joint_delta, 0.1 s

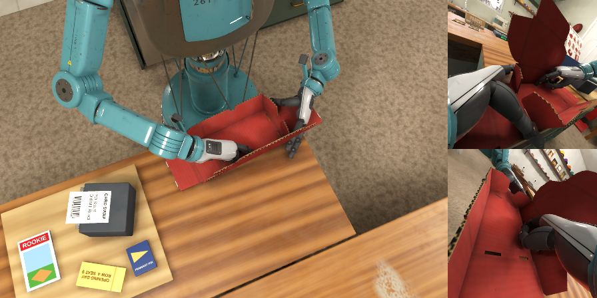R joints 35 36 -40 101 71 -53 -36, 479 -102 -3, 9 22 -97, 38 90 24, 0, tips 33 78 95, 27 107 122, 5 40 64. L joints 5 22 -19 106 75 -38 16, 430 46 14, -9 -93 -37, -100 9 0, 96, tips 11 29 115, 34 -138 103, 4 -151 105. Torso joints 268. Base. Camera 784 -237 930, -34 13 -93, 37 93 -1

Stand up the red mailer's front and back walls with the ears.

R501498496499491497506500t500500500i501499501m501500499 L503500497499501498497500t500502499i491495495 B500500500
